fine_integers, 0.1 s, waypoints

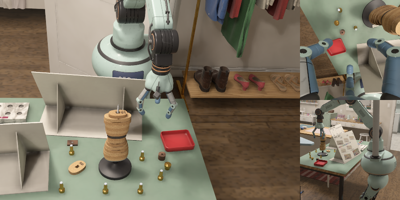R 557 52 244, 1 0 -100, -69 -72 -1, 82, tips 0 -49 147, 42 24 146, -43 25 147. Base. Camera 1527 -155 991, -80 15 -58, 12 99 9
55745,5173,24431,-29103,11630,-116,8244,0,-4938,14659,4232,2442,14638,-4287,2458,14684,0,0,0

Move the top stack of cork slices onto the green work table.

56985,988,29383,-26781,16349,-120,8243,0,-4982,14660,4231,2438,14637,-4245,2414,14665,65,29,-4
